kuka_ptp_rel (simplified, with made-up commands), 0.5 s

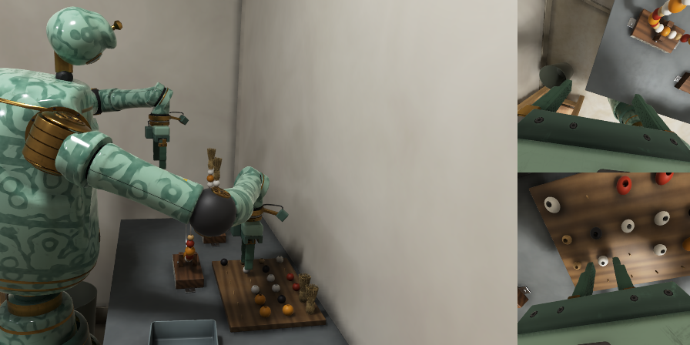R joints 76 28 -81 89 103 -106 101, 515 -124 51, 0 0 -100, -12 -99 0, 33. L joints 81 80 -63 133 135 -121 95, 360 333 215, 0 -1 -100, 1 -100 1, 110. Torso joints 275. Base. Camera 123 -1173 583, 35 90 -25, 94 -35 6

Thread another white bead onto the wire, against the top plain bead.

R: PTP_REL {A1 -1.84, A2 -0.78, A3 -0.12, A4 -1.92, A5 -2.62, A6 2.02, A7 -1.88}
